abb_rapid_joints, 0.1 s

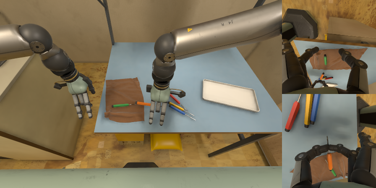R joints 108 22 -114 116 -69 12 14, 421 -85 50, -9 -3 -100, -97 22 8, 0, tips 0 -9 129, 23 82 143, 0 5 131, -23 86 142. L joints 106 56 -110 119 -71 9 -26, 460 232 71, 0 -18 -98, 100 2 0, 54, tips 0 36 145, 23 -101 131, 0 -36 147, -23 -102 129. Torso joints 680. Base. Camera 127 1 576, 57 -1 -82, -1 -100 0
T_ROB_R: MoveAbsJ [107.8,21.6,-114.4,115.8,-68.6,12.1,14.4], vmax, fine, tool0;
T_ROB_R: g_MoveTo 0.0;
T_ROB_R: Set_thumb [0.0,-9.5,129.2];
T_ROB_R: Set_index [23.0,82.3,142.7];
T_ROB_R: Set_middle [0.0,4.8,131.0];
T_ROB_R: Set_ring [-23.0,86.5,141.6];
T_ROB_L: MoveAbsJ [106.1,56.1,-110.1,119.0,-70.6,9.1,-26.1], vmax, fine, tool0;
T_ROB_L: g_MoveTo 54.1;
T_ROB_L: Set_thumb [0.0,36.3,144.6];
T_ROB_L: Set_index [23.0,-100.6,131.0];
T_ROB_L: Set_middle [0.0,-35.5,146.6];
T_ROB_L: Set_ring [-23.0,-102.5,129.4];
Set_torso [680.3];
Set_base [0.0,0.0,0.0];

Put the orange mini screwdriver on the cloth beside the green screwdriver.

T_ROB_R: MoveAbsJ [107.4,14.9,-114.2,109.5,-68.4,14.0,5.6], vmax, fine, tool0;
T_ROB_R: Set_thumb [0.0,-7.2,127.5];
T_ROB_R: Set_index [23.0,82.5,142.6];
T_ROB_R: Set_middle [0.0,-0.2,127.4];
T_ROB_R: Set_ring [-23.0,91.1,137.6];
T_ROB_L: MoveAbsJ [106.1,56.1,-110.1,119.1,-70.6,9.1,-26.1], vmax, fine, tool0;
T_ROB_L: g_MoveTo 54.4;
T_ROB_L: Set_thumb [0.0,36.6,144.6];
T_ROB_L: Set_index [23.0,-103.8,127.9];
T_ROB_L: Set_middle [0.0,-35.7,146.4];
T_ROB_L: Set_ring [-23.0,-102.5,129.6];
Set_base [0.0,-0.1,0.0];
